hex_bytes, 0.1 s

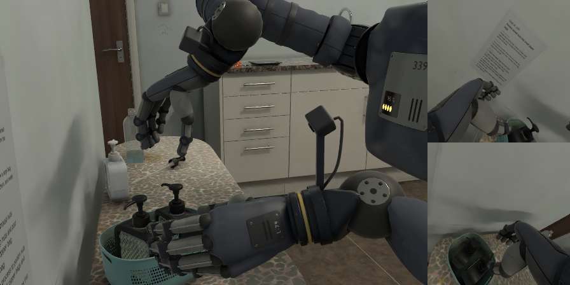R -86 176 621, -10 99 -2, -89 -8 44, 52, tips 15 14 124, 21 80 126, 4 81 125, -12 81 122, -28 83 109. L -45 228 448, -70 30 65, 68 3 73, 67, tips 15 -6 125, 21 -87 126, 4 -88 125, -13 -87 122, -27 -88 110. Camera 1126, -1 27 96, 100 3 0

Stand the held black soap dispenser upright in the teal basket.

done
